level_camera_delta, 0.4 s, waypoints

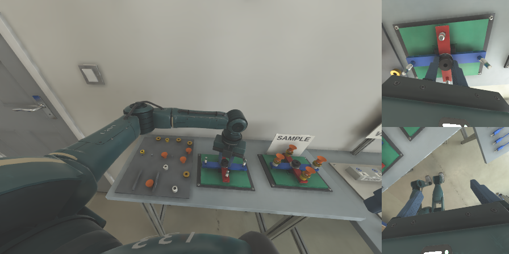R 380 246 70, 0 100 0, 91 0 -42, 110. L 143 442 337, 0 100 0, 92 0 -39, 29. Base. Camera 504, 0 61 80, 100 0 0

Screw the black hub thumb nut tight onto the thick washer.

R500500500 L500499501500611499471 B500500500
